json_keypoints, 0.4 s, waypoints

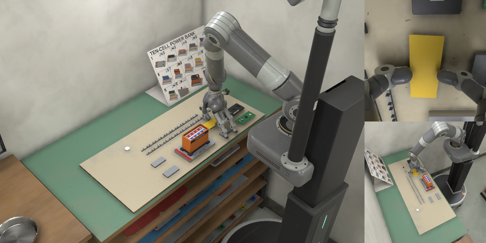R 505 5 22, 0 0 -100, -100 -6 0, 35, tips 0 -31 158, 30 117 163, 0 27 159, -30 116 164. Base. Camera -597 1073 1278, 61 -48 -63, -63 -78 0
{"arm": {"points": [505.2, 4.3, 142.1, 532.7, 6.1, 22.2, 478.0, 3.1, 22.1], "thumb": [0.0, -30.8, 157.6], "index": [30.3, 117.3, 163.4], "middle": [0.0, 27.2, 159.1], "ring": [-30.3, 115.6, 164.0]}, "base": [0.0, 0.0, 0.000]}

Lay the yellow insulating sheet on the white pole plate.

{"arm": {"points": [505.4, 4.5, 143.6, 524.8, 5.8, 23.6, 486.2, 3.7, 23.6], "thumb": [0.0, -28.9, 157.6], "index": [30.3, 110.1, 168.3], "middle": [0.0, 24.2, 159.1], "ring": [-30.3, 108.6, 169.0]}, "base": [0.0, 0.1, 0.000]}
